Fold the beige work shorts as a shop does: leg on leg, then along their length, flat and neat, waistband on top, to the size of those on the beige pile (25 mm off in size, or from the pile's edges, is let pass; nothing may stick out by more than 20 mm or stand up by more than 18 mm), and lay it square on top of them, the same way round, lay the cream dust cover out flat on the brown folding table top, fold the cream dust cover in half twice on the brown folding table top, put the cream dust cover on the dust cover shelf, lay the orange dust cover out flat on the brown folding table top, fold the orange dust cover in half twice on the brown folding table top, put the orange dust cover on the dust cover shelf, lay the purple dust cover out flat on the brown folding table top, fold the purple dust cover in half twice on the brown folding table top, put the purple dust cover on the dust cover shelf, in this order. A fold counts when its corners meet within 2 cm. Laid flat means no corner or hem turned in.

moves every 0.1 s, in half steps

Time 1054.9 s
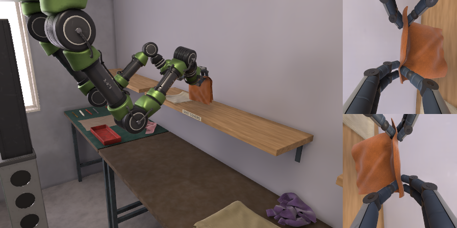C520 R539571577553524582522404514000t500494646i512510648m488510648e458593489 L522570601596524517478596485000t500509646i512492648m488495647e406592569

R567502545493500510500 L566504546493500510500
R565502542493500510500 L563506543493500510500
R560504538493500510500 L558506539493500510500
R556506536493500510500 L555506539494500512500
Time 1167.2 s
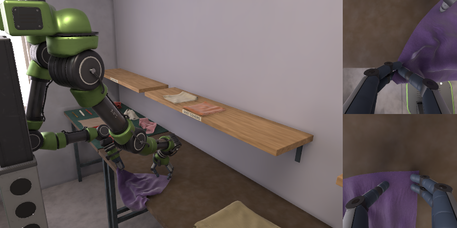C520 R486708571508598516597496477045t500469645i512530647m488530646e456616492 L429698575524591534544521413000t500505643i512496645m488492645e341628518

Rt500504500i500496500m500496500
Rt500511500i500488500m500488500
Ri500488500
Rt500511500i500488500m500488500
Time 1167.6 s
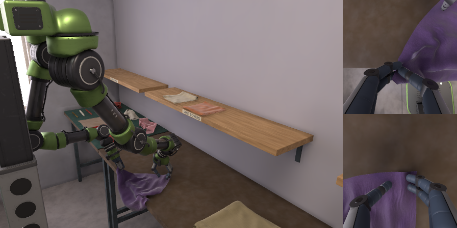C520 R486708571508598516597495477028t500477645i512520647m488522647e457616492 L429698575524591534544521413000t500505643i512496645m488492645e341628518

Rt500511500i500494500m500489500
Rt500504500i500494500m500499500
Rt500504500i500495500m500501500
Ri500498499m500497499
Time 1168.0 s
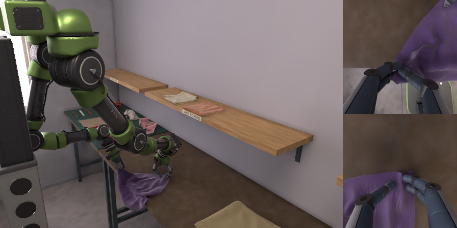C520 R487708571509598516597494477017t500484645i512514647m488520647e456616492 L429698575524591534544521413000t500505643i512496645m488492645e341628518

Rt500504499i500497498m500494499
Rt500507497i500495497m500491498
R496506495
Ri500497499
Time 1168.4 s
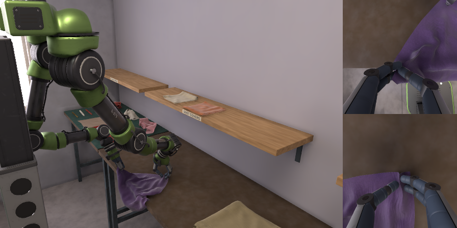C520 R487708571510598516597494477006t500490643i512510644m488515645e456617492 L429698575524591534544521413000t500505643i512496645m488492645e341628518

Rm500495499
R495500496t500501500
R495498496
Ri500499500m500497500
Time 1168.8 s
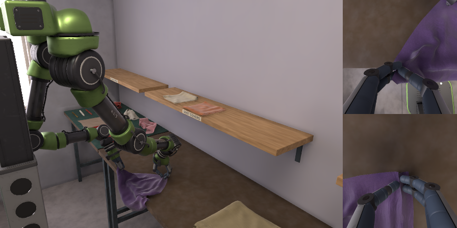C520 R486708571509598516597494477003t500491642i512509644m488512645e456617492 L429698575524591534544521413000t500505643i512496645m488492645e341628518

Rt500500501i500499501
Rt500498501i500501501m500501501
Rt500497501
Rt500498501i500501501m500501501
Rt500500501m500500501
Rt500501500i500499500m500499500
Rt500498501i500501501m500502501
Rt500500501i500499501m500499501
Rt500502501i500497501m500498501
Rt500503501i500496500m500497501
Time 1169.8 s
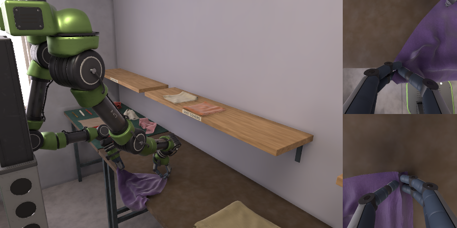C520 R486708571509598516597494477003t500490645i512509647m488511646e456617492 L429698575524591534544521413000t500505643i512496645m488492645e341628518

Rt500504501i500495500m500496501
Rt500504500i500495500m500496500
Rt500506500i500494500m500495500
Rt500507499i500493499m500494499
Rt500506498i500495498m500496499
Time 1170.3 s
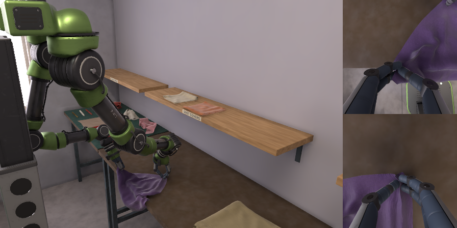C520 R486707571509598516597494477000t500492647i512506649m488509648e456617491 L429698575524591534544521413000t500505643i512496645m488492645e341628518

R498496497502500499500t500512494i500489495m500490496
R498484494504502495500t500518491i500484493m500486494
R497468492504502492500t500518491i500484493m500486494
R497456492506502488500
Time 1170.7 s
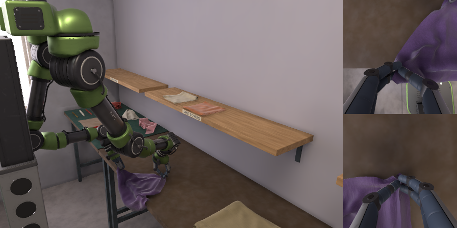C520 R486705571512598517597492476000t500493646i512506648m488506647e454619489 L429698575524591534544521413000t500505643i512496645m488492645e341628518

R496454491506504488500i500484492
R496454491506504488500
R497462492505504489500
R498474497
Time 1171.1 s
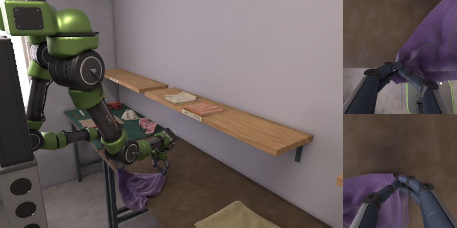C520 R486698570518596520596487474000t500493646i512506648m488506647e449624482 L429698575524591534544521413000t500505643i512496645m488492645e341628518

hold
hold
hold
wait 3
R500498497
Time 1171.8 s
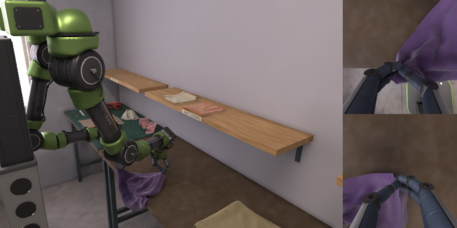C520 R486697570519596520596486474000t500493646i512506648m488506647e448624481 L429698575524591534544521413000t500505643i512496645m488492645e341628518

hold
hold
R508476480504506499500 L514476502504506499500
R516452461508512497500 L529454506512514499500
R523434446511516495500 L543434511516518498500
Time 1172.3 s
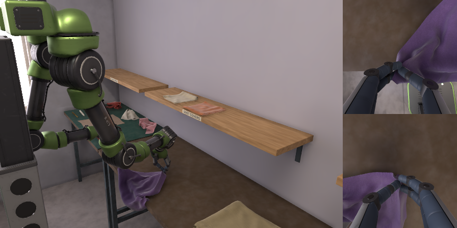C520 R488693567521596521594486470000t500493646i512506648m488506647e447626478 L431694576526590536541523412000t500505643i512496645m488492645e341628519

R527428441511520495500 L547428510517520500500
R527426441511520495500 L548426512517522500500
R528426443512520496500 L548426512517522500500
R526426444512520496500 L548426515517522500500
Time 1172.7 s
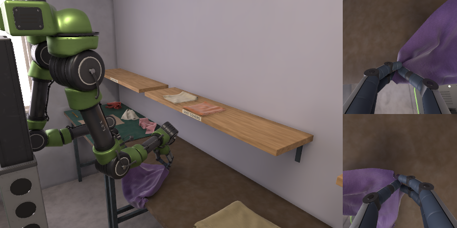C520 R492682558526593525590486460000t500493646i512506648m488506647e443630468 L439683578531586541531532410000t500505643i512496645m488492645e344629524

R526426444511522495500 L548426512517522500500
R524428441513522493500 L551426505518522497500
R523430436513522493500 L553428494515522494500
R522430435513520493500 L553430488515520489500
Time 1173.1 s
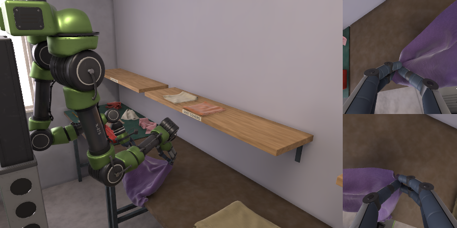C520 R496671549531591528585487448000t500494646i512505648m488506647e439632460 L448671579537582544521539410000t500505643i512496645m488492645e348631528

R522430435513520493500 L554430486513520488500
R522430435513520493500 L555430484513522488500
R522432435513520493500 L558430485513522488500
R522432435514520492500 L558430485513522488500
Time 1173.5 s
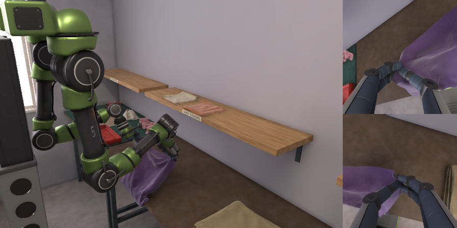C520 R500660539537588530578488439000t500494646i512505648m488506647e434633454 L457660577548575545513545411000t500505643i512496645m488492645e351632532

R522432435514520492500 L558430485513522488500
R522432435514520492500 L555430484513522488500
R523432436513520493500 L555430484513522488500
R521432438513520493500 L555430484513522488500
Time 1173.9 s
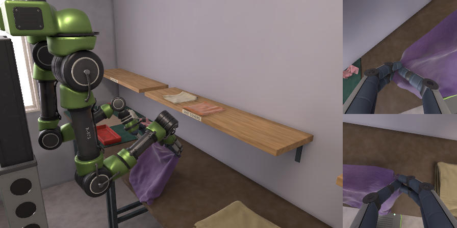C520 R504649529544584533571490430000t500494646i512505648m488506646e430633449 L466649575557569544506550414000t500505643i512496645m488492645e357633535

R521436440513520493500 L552434487512520489500
R514452455508516494500 L537452490509516491500
L520472493
hold
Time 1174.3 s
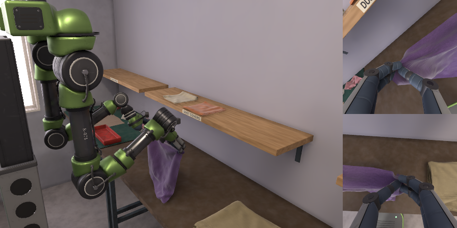C520 R506642522549581533565492424000t500494646i512505648m488506646e427633446 L472642573564564542501554416000t500505643i512496645m488492645e363633537

hold
hold
hold
R499494498 L499494498
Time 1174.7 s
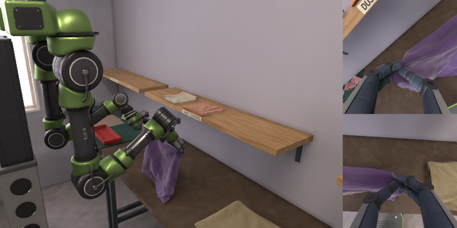C520 R506642522549581532564491424000t500494646i512505648m488506646e427633446 L472642573564564542501554416000t500505643i512496645m488492645e363633537

R499482498e500484500 L499480498e501484502
R499462498e501466502 L499462498e503466500
R497444500e501450502 L497444500e503450500
R497432500e505444504 L497432500e506444501
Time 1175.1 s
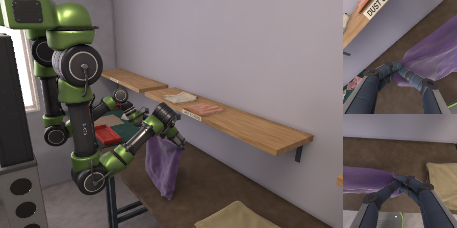C520 R507636522549581532564491424000t500494646i512505648m488506646e427630446 L472636573564564542501554416000t500505643i512496645m488492645e363629538

R497432500e505442504 L497432500e506442501
R497436500e504442502 L497434500e504442502
R499446498e499442498 L499446498e499442498
R499462498e495450496 L499464498e494450499
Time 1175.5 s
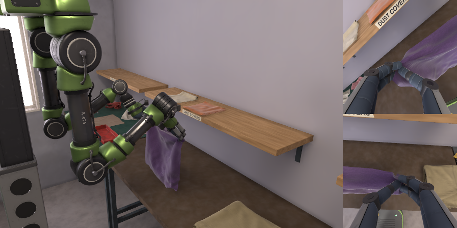C520 R507626522549581532564491424000t500494646i512505648m488506646e428620447 L472626573564564542501554416000t500505643i512496645m488492645e364620538

hold
hold
L497496500
hold
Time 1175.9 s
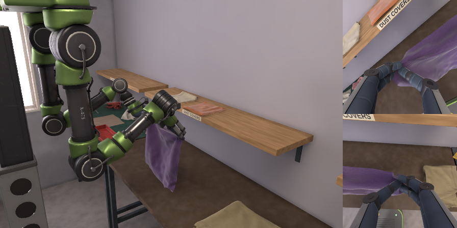C520 R506625522549581532564491424000t500494646i512505648m488506646e427617446 L472625573564564542501554416000t500505643i512496645m488492645e363616537

hold
hold
hold
hold
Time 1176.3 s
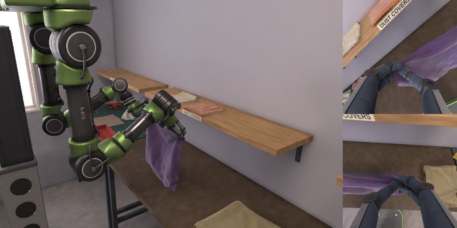C520 R507625522549581532564491424000t500494646i512505648m488506646e427617446 L472625573564564542501554416000t500505643i512496645m488492645e363616537

R479502488498500504500 L481500487498500501500
R461506477494500509500 L464504474496498505500
R447508467491500514500 L450506465495498506500
R440506462489500515500 L443508459496500508500
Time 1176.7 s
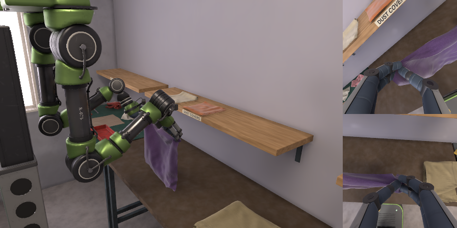C520 R501626519545584530565492424000t500494646i512505648m488506646e425616445 L467626570562566541500553415000t500505643i512496645m488492645e359616536

R437508461489500515500 L441506459496500508500
R439506463489500515500 L442508461494500509500
R439508463490500517500 L442508461493500507500
R440508462490500517500 L442508461493500507500
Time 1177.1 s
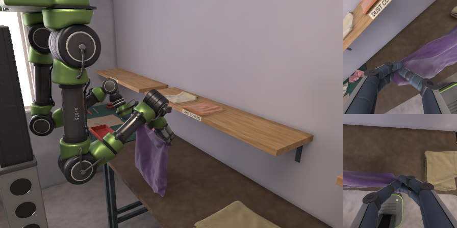C520 R492627513538589525565493425000t500494646i512505648m488506646e420616442 L458627564559570539498550413000t500505643i512496645m488492645e351615534

R439514460491500514500 L439512460494500509500
R439516460492500513500 L439514460493500510500
R438518459491500511500 L438518459493500510500
R438518459493500510500 L441518459493500510500
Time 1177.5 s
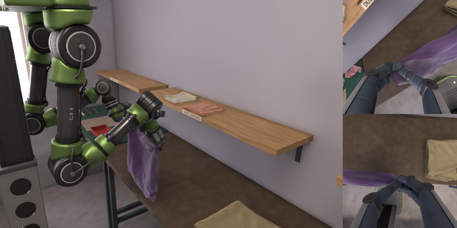C520 R482630507531593521566495425000t500494646i512505648m488506646e414615437 L449630557556575537496547412000t500505643i512496645m488492645e343613532

R441518459493500510500 L439518460493500510500
R443520462493500510500 L443520462493500510500
R456534470 L453534470494500509500
R470548480498500501500 L469548481496500508500
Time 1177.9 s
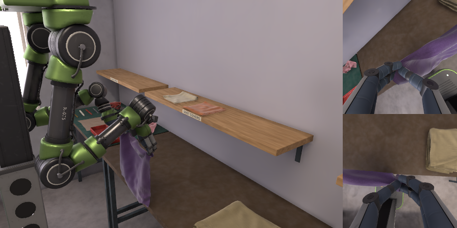C520 R474634501527595518566495425000t500494646i512505648m488506646e407613432 L441634552552579534493543410000t500505643i512496645m488492645e334610532

R483560487502500496500 L482560489
R489566491505500494500 L489566491498500504500
R490570493505500494500 L491568494498500504500
R493570493505500494500 L492568496
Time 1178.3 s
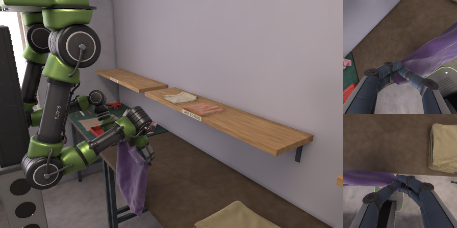C520 R472644500530594520566495425000t500494646i512505648m488506646e400610427 L439644550550580533492542410000t500505643i512496645m488492645e330609531

R504570502506500491500 L506568505
R519570513507500490500 L521570515
R531570522507500490500 L534570523500500497500
R539572526507500490500 L540572525
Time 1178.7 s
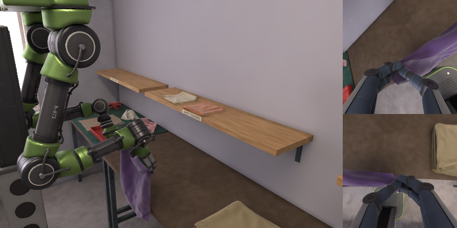C520 R475655502534591523566494425000t500494646i512505648m488506646e398609425 L442655553550580533492542410000t500505643i512496645m488492645e331609531

R542572527507500490500 L540570525t500497499i500503499m500503499
R540572525506500488500 L542570527500500497500t500496498i500504499m500505499
R539570526506500488500 L540570525t500494497i500505498m500506498
R539570526506500488500 L542568527502500496500t500495498i500504499m500505499
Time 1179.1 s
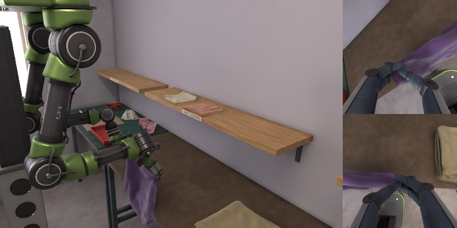C520 R481667506539588526565493424000t500494646i512505648m488506646e401611427 L448666557551580533493542410000t500505643i512497645m488492645e337612531

R544564530507500490500 L544562530t500494497i500505498m500506498
R548558532506500491500 L549556534504500495500t500492496i500506497m500507497
R552550534507500493500 L553550536t500490496i500507497m500508497
R553548536505500494500 L554550537504500495500t500492496i500505497m500507497
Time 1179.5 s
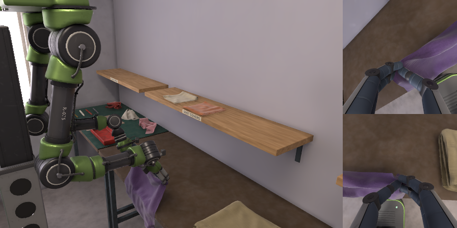C520 R489676511543585529565493424000t500494646i512505648m488506646e406613432 L456675562552578534494544410000t500504643i512498645m488493646e345614532

R556546536505500494500 L556548536t500491496i500506497m500508497
R556546536504500492500 L553548536504500495500t500492496m500507497
R553546536504500492500 L553546536t500491495m500509496
R552546534504500492500 L553546536504500495500t500489495i500507497m500510496
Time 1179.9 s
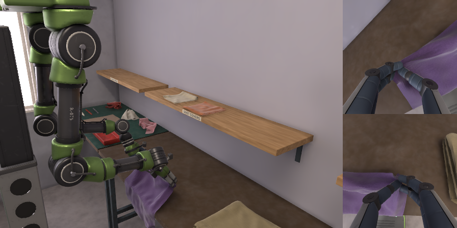C520 R498684517547583531565492424000t500494646i512505648m488506646e414615437 L465683568554576536495545411000t500504643i512498645m488493646e355616535

R552546534505500494500 L553546536
R552544534505500494500 L553546536504500495500t500490495
R554540537505500494500 L553542536
R557536538504500492500 L553538536502500496500t500490495
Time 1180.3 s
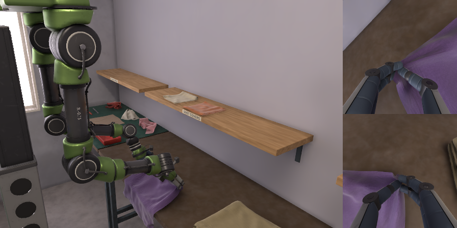C520 R507691523549580533564492424000t500494646i512505648m488506646e423616443 L474691574556574537496547412000t500504643i512498645m488492646e365616538

R557532538504500492500 L556532536502500496500
R557532538504500492500 L557530538504500495500t500492496i500506497m500508497
R557530538506500491500 L558528539t500490495i500507497m500509496
R557530538506500491500 L557528541504500495500t500492496i500506497m500508497
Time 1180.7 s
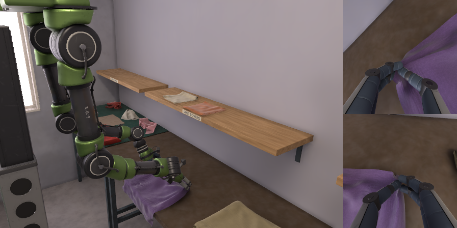C520 R516696529553577535564491424000t500494646i512505648m488506646e432616450 L483696580557572538497548412000t500504643i512498645m488492646e375616542

R557528538507500493500 L557528541t500490495i500507497m500510496
R554526537505500494500 L554528537502500496500
R539518526504500495500 L540520525
R522510514
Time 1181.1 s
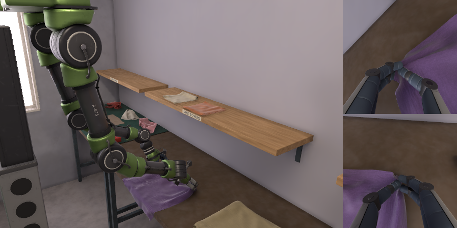C520 R525700535556575537564491423000t500494646i512505648m488506646e442615457 L492700585559571539498549413000t500504643i512498645m488493646e387614547

Lt500492496i500506497m500508497
Lt500496498i500503499m500505498
Lt500497499i500502499m500504499
hold
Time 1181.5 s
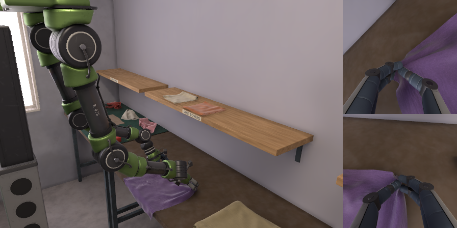C520 R525700535556574537564490423000t500494646i512505648m488506646e443615458 L492700585559571539498549413000t500505644i512497645m488492646e388614548

hold
hold
R498500501
R497500502 L497498500
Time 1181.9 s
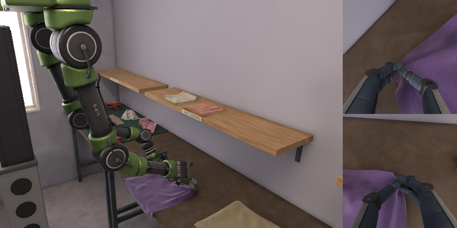C520 R525701535556574537564490423000t500494646i512505648m488506646e443614458 L492700586559571539498549413000t500505644i512497645m488493646e388613548

hold
R498498501
hold
hold
hold
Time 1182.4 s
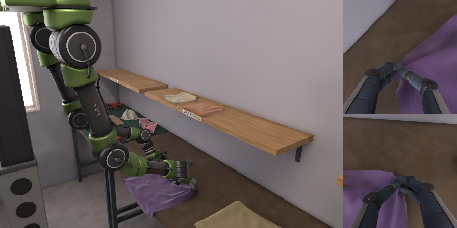C520 R525701535556574537564490423000t500494646i512505648m488506646e444614458 L492700586559571539498549413000t500505644i512497645m488493646e388614548

B501500500
B509500500
B522500500
B534500500
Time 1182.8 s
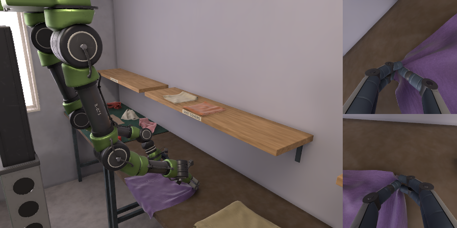C520 R528700537556574537564490423000t500494646i512505648m488506646e447614460 L494699587559571539498550413000t500505644i512497645m488493646e392613551

B539500500
B537500500
B528500500
L492494496502500499500 B514500500
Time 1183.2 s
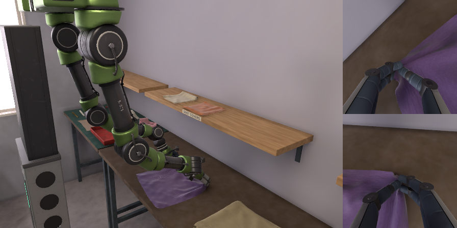C520 R543702547555575537564490423000t500494646i512505648m488506646e460614469 L509701597558571539498549413000t500505644i512497645m488493646e404613559

hold
hold
hold
L504502502
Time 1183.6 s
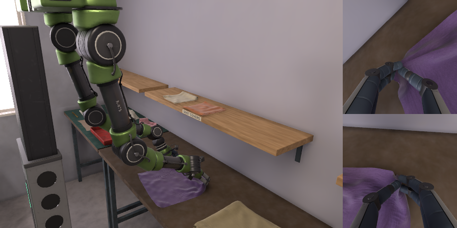C520 R540700545556574537564490423000t500494646i512505648m488506646e459615468 L507699596559570539498550413000t500505644i512497645m488493646e404614559

hold
hold
hold
hold
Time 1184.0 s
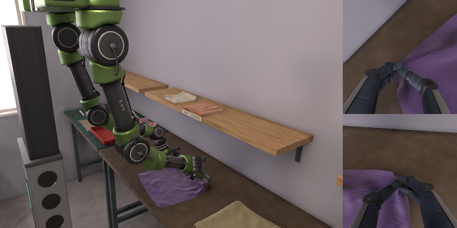C520 R542701547556574537564490423000t500494646i512505648m488506646e460614469 L509701597559571539498550413000t500505644i512497645m488493646e405614559

hold
hold
hold
hold
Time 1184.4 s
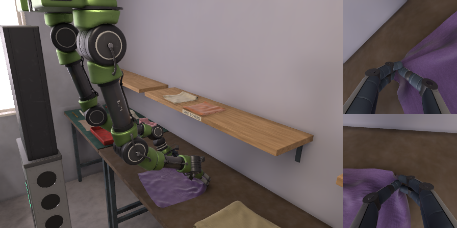C520 R541700546556574537564490423000t500494646i512505648m488506646e460614469 L508700596559571539498550413000t500505644i512497645m488493646e404614559

hold
hold
hold
hold
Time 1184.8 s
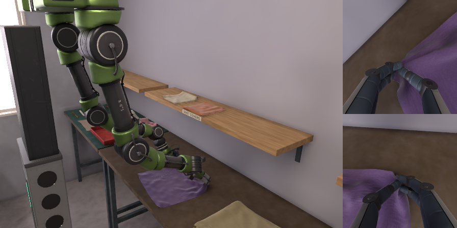C520 R542701546556574537564490423000t500494646i512505648m488506646e460614469 L509700597559571539498550413000t500505644i512497645m488493646e404614559

hold
R499496498e495516496 L499496498e496516498
Re489530491 Le489530495
Re483544487 Le483544493
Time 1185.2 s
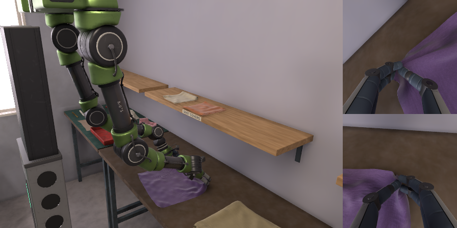C520 R542700546556574537564490423000t500494646i512505648m488506646e459616468 L508700596559571539498550413000t500505644i512497645m488493646e404615559

Re481550487 Le483550493
R497498500e481552487 Le483554493
Re485554489 L497498500e485554493
Re486550491 Le486550495
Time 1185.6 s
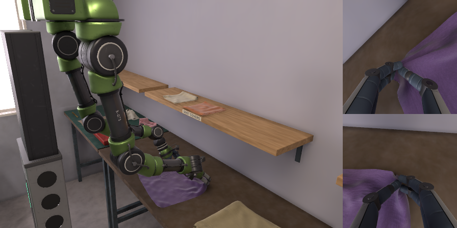C520 R542700546556574537564490423000t500494646i512505648m488506646e456624466 L508700596559571539498550413000t500505644i512497645m488493646e401623557

R497500500e489544491 L498500501e489544495
Re491534494 Le493534497
R499500498
L499500498
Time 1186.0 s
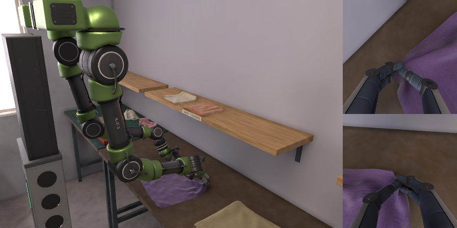C520 R542700546556574537564490423000t500494646i512505648m488506646e454630465 L508700596559571539498550413000t500505644i512497645m488493646e399629557

hold
hold
hold
R496500498 L496498498 B501500500
R491498494 L491498494 B504500500
